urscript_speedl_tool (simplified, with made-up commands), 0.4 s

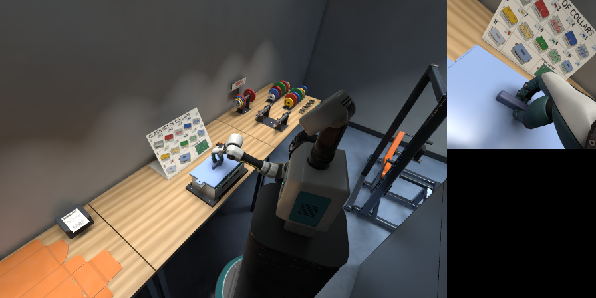R 18 961 984, 3 100 -5, -78 5 62, 11, tips 15 33 125, 24 58 126, 6 59 125, -10 42 56, -22 42 51. Base. Camera 1099, 4 65 76, 100 -5 0

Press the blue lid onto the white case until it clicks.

speedl(in_tool([0.000, -0.026, 0.009, -0.04, 0.00, 0.00]), a=5)
rq_move(254)
set_thumb([0.000, 0.000, 0.000])
set_index([0.000, 0.000, 0.000])
set_middle([0.000, 0.000, 0.000])
set_ring([0.000, 0.000, 0.000])
set_little([0.000, 0.000, 0.000])
set_base([0.000, 0.000, 0.000])
